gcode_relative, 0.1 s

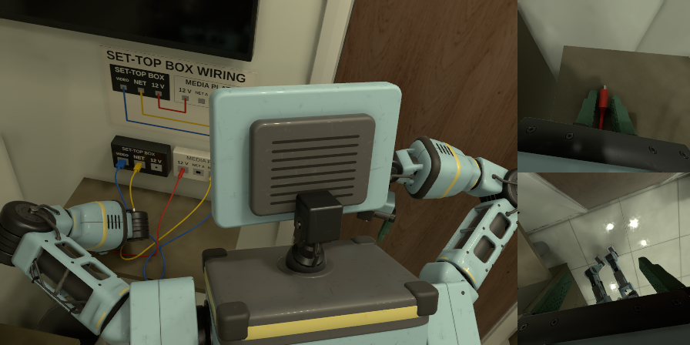R 311 -207 243, 1 0 -100, -42 -91 0, 110. L 533 444 15, 41 65 -64, 85 -53 0, 24. Base. Camera -306 238 1010, 72 -22 -66, -19 -98 11

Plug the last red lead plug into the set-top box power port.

T2 G91 G1 X0.3 Y-0.2 Z-0.4 A0.4 B0.2 C0.0 S0.0
